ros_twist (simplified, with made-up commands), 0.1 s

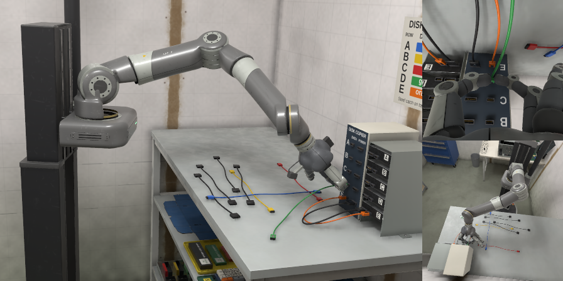R 818 -143 86, 64 20 -75, -29 96 0, 5, tips 0 -15 157, 30 122 159, 0 13 160, -30 125 157. Base. Camera 432 -1663 613, 0 97 -26, 100 2 5

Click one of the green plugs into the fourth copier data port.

twist: {linear: {x: 0.028, y: 0.006, z: -0.002}, angular: {x: 0.00, y: 0.00, z: 0.00}}
gripper: {position: 0.005}
thumb: {thumb_x: 0.000, thumb_y: 0.000, thumb_z: 0.000}
index: {index_x: 0.000, index_y: 0.007, index_z: -0.010}
middle: {middle_x: 0.000, middle_y: 0.000, middle_z: 0.000}
ring: {ring_x: 0.000, ring_y: 0.000, ring_z: 0.000}
cmd_vel: {linear: {x: 0.000, y: 0.000}, angular: {z: 0.00}}
